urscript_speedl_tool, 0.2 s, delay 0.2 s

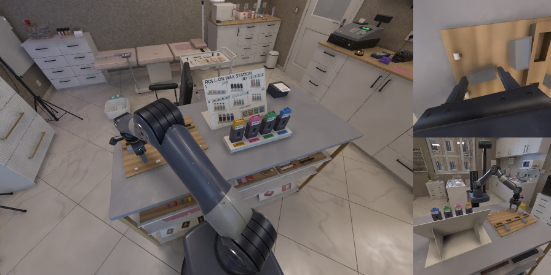R -328 652 472, 0 100 1, -58 0 81, 70. Base. Head -18 48. Camera 1575, 0 74 67, 100 0 0

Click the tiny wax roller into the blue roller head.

speedl(in_tool([0.067, -0.054, -0.035, 0.04, -0.93, 0.24]), a=5)
rq_move(92)
set_base([0.000, 0.000, 0.00])
set_head([0.00, 0.00])
